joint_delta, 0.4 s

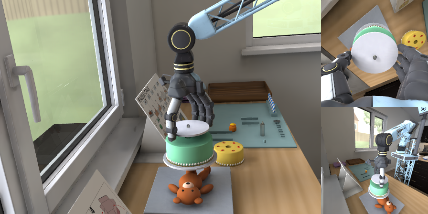R joints -59 57 -35 66 31 66 128, 698 555 1001, 0 -2 -100, -25 -97 2, 126, tips 0 -75 177, 30 70 179, 0 75 178, -30 69 179. Torso joints 556. Camera 235 1447 1398, 51 -81 -31, -86 -51 -9

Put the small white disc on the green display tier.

R500501500500500498500501t500499500i500501500m500501500r500501500
